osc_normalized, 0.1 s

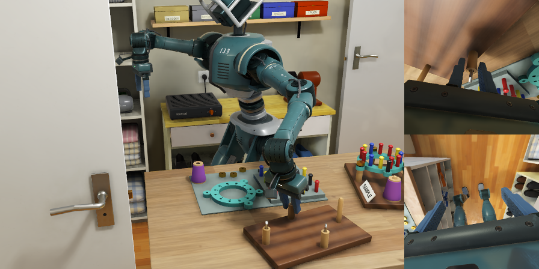R 437 -73 240, 0 0 -100, 0 -100 0, 110. L 237 715 61, -33 -11 -94, 34 -94 -1, 27. Base. Camera 859 1546 673, -36 -86 -36, -92 40 -3

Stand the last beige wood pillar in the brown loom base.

[0.000, 0.000, 0.000, 0.000, 0.000, 0.000, -1.00, -0.002, -0.002, -0.001, 0.000, 0.000, 0.000, 0.47, 0.000, 0.000, 0.000]
